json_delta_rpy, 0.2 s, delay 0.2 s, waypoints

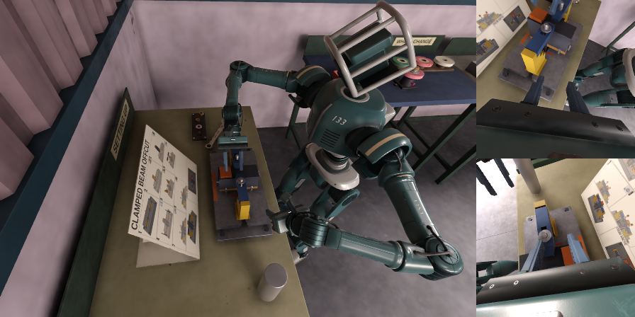R 474 -14 183, 20 69 -70, 96 -28 0, 46. L 408 206 185, -1 -72 -69, -100 1 0, 44. Base. Camera 712 516 896, -29 -60 -75, -92 38 5

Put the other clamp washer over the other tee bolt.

{"right": {"position": {"x": 39.8, "y": -88.8, "z": -16.4}, "rotation": {"roll": 0.1, "pitch": 0.0, "yaw": -5.5}}, "left": {"position": {"x": 0.1, "y": -1.0, "z": -0.1}}, "base": {"forward": -0.1, "left": 0.0, "turn_left": 0.0}}
